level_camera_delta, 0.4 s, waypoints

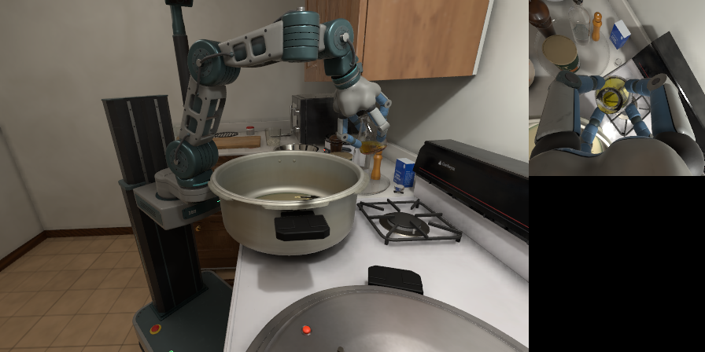R 275 136 654, 52 81 29, 29 15 -95, 56, tips 0 -39 157, 31 0 157, 0 35 157, -44 0 157. Camera 1276, -2 35 93, 100 5 0

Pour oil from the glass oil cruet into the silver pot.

R522550536520522517485t500523491i468500483m500467484r534500487
